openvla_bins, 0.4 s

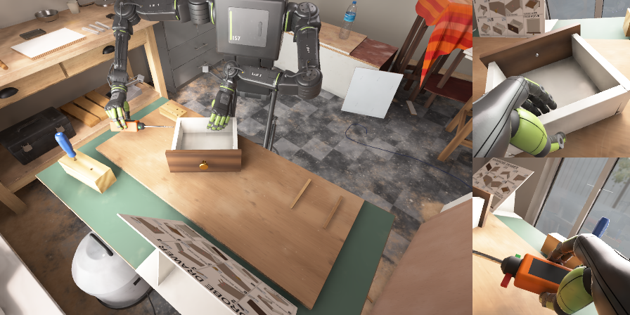R -451 -134 1061, 23 94 25, -8 28 -96, 36, tips 10 20 124, 23 70 125, 5 72 125, -10 43 56, -22 42 51. L -106 -145 1061, -43 62 66, -2 -74 68, 36, tips 15 -21 124, 21 -73 126, 4 -72 125, -12 -73 122, -28 -75 109. Base. Camera 1594, 1 -67 -74

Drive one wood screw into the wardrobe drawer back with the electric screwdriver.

129 128 128 128 129 127 55 129 134 123 128 125 126 128 125 126 128 128 128 128 128 128 127 126 127 125 127 129 72 128 124 128 128 133 128 128 132 128 128 132 128 128 133 128 128 128 128
